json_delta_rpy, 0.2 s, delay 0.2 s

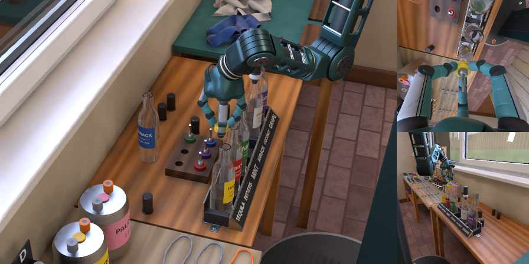R 290 285 268, 1 0 -100, -100 7 -1, 25, tips 0 -20 151, 18 11 152, -18 10 151. Base. Camera -208 1405 1174, 36 -71 -60, -88 -46 3

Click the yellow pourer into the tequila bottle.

{"arm": {"position": {"x": -0.5, "y": 0.2, "z": 0.0}, "rotation": {"roll": -0.6, "pitch": 0.0, "yaw": 0.2}, "grip": 0.07}}
